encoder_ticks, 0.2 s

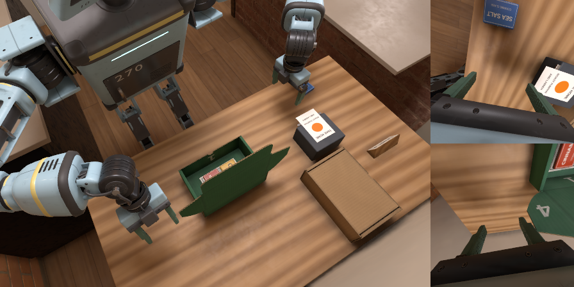R joints 119 48 -98 113 68 -74 68, 546 -211 956, 42 2 -91, -3 100 0, 70. L joints 125 79 -112 125 85 -79 -44, 378 377 896, 0 -1 -100, 100 0 0, 107. Torso joints 425. Base. Camera 765 -144 1668, -42 23 -88, 57 82 -6
3406,2593,930,3337,2825,1208,2819,70,3474,2951,770,3472,3018,1147,1542,107,425,0,0,2048

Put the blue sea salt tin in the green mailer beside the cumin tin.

3406,2592,930,3336,2825,1208,2819,70,3466,3061,790,3434,3016,1127,1407,107,425,0,0,2048
